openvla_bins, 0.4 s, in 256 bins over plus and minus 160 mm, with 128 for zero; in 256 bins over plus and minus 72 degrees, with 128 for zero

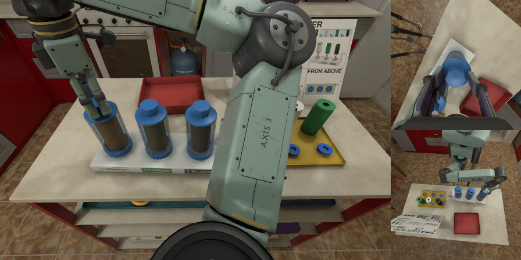R -227 -64 410, 0 67 74, -52 -64 57, 50. Base. Head 13 48. Camera 471, 0 -67 -74

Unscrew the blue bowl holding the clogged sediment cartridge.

128 128 128 128 128 128 64 128 128 128 128 128
